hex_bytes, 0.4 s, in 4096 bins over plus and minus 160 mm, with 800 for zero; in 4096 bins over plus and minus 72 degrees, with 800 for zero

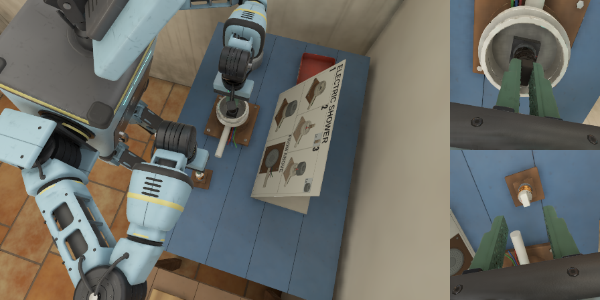R -107 733 217, 1 100 -1, -95 1 30, 40. L 15 787 454, -1 100 0, -95 -1 32, 11. Base. Camera 920, -1 94 34, 100 1 0

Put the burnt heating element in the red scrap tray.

7D57DB88A8008059919B97FA7FC6DE7F97F37FEFFF800800800
